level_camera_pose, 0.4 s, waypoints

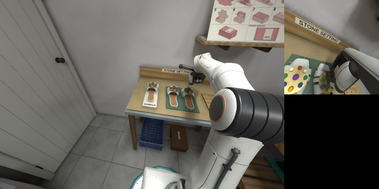R 393 456 644, 0 100 0, 54 0 84, 0, tips 24 58 154, 27 73 156, 9 64 89, -14 61 79, -32 60 72. Base. Camera 1364, 0 64 77, 100 0 0
R598614411500600500554500584000t500500500i500500500m500500500r500500500l500500500 B500500500

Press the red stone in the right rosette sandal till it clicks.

R598619411500600500554500584000t502511495i502490495l501500500
